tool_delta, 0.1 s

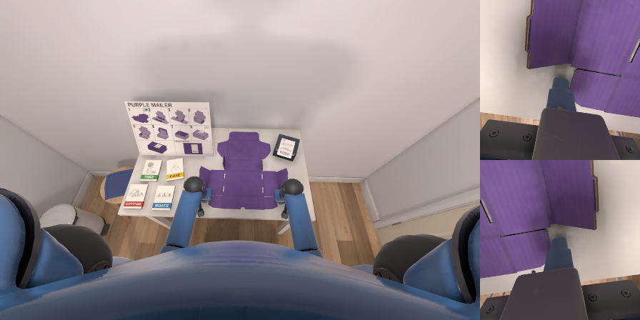R 201 878 277, 0 100 9, 100 0 -2, 0. L -174 877 286, 0 100 8, 100 0 -2, 0. Base. Camera 1699, 0 86 50, 100 0 0

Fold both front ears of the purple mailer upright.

R501499503500500500500 L502500502500500500501 B500500500
